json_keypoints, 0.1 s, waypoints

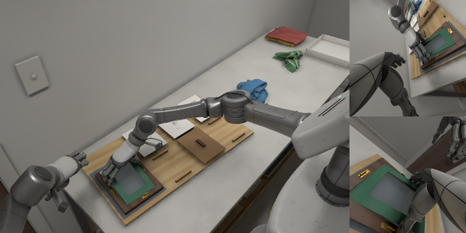R 682 97 789, 13 5 -99, 10 99 6, 104, tips 8 -19 128, 25 120 130, 6 119 132, -11 121 126. L 702 292 917, 44 4 -89, -27 96 -9, 104, tips 7 26 126, 25 -129 125, 7 -129 125, -11 -129 121. Base. Camera 39 442 1677, 54 -53 -65, -71 -70 -2
{"right": {"points": [666.4, 91.5, 908.0, 675.7, 36.0, 785.3, 688.1, 158.8, 793.1], "thumb": [7.7, -19.1, 128.4], "index": [24.8, 120.4, 129.9], "middle": [6.1, 118.9, 131.6], "ring": [-10.6, 121.0, 126.3]}, "left": {"points": [648.3, 287.0, 1024.2, 684.8, 351.0, 911.1, 718.4, 232.5, 922.6], "thumb": [6.8, 26.5, 125.5], "index": [24.6, -128.8, 124.8], "middle": [6.6, -128.9, 124.8], "ring": [-11.3, -129.4, 120.9]}, "base": [0.0, 0.0, 0.000]}

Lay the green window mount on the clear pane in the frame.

{"right": {"points": [665.5, 96.3, 904.4, 674.8, 37.6, 783.2, 687.2, 160.5, 787.7], "thumb": [5.7, -5.4, 132.2], "index": [24.1, 112.5, 132.5], "middle": [6.1, 115.5, 132.0], "ring": [-10.4, 119.0, 127.5]}, "left": {"points": [648.9, 287.7, 1024.5, 685.5, 351.0, 911.0, 717.9, 232.2, 922.5], "thumb": [6.9, 26.4, 125.6], "index": [24.6, -129.1, 124.0], "middle": [6.6, -129.4, 125.0], "ring": [-11.3, -128.9, 121.5]}, "base": [-0.1, 0.0, 0.000]}
